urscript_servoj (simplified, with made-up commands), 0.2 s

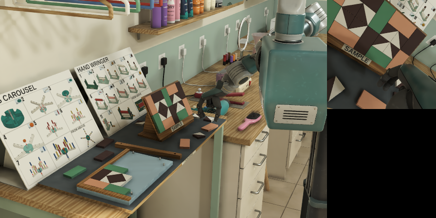R joints 68 123 -110 126 25 -29 78, 247 -501 948, 2 0 -100, 85 -52 2, 48, tips 15 15 124, 24 78 126, 6 78 125, -10 40 66, -22 39 60. Torso joints 788. Base. Camera 245 1249 1609, 10 -93 -34, -99 -11 1
servoj([1.1788, 2.1478, -1.9282, 2.1988, 0.4317, -0.4998, 1.3616])
rq_move(129)
set_thumb([0.015, 0.015, 0.124])
set_index([0.024, 0.078, 0.126])
set_middle([0.006, 0.078, 0.125])
set_ring([-0.010, 0.040, 0.066])
set_little([-0.022, 0.039, 0.060])
set_torso([0.788])
set_base([0.000, 0.000, 0.0000])

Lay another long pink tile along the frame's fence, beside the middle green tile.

servoj([1.1863, 2.1479, -1.9518, 2.1712, 0.4169, -0.4736, 1.3634])
rq_move(127)
set_little([-0.021, 0.039, 0.060])
set_base([0.000, 0.000, -0.0002])
